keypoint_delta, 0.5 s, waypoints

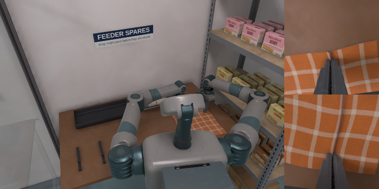R 424 1010 1226, 0 100 0, -28 0 96, 2. L 215 1010 1164, 0 100 0, -27 0 96, 2. Base. Camera 1024, -3 57 82, 100 4 0

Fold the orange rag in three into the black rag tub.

R501485497501499496498499505 L501484498498500505501500496 B500500500
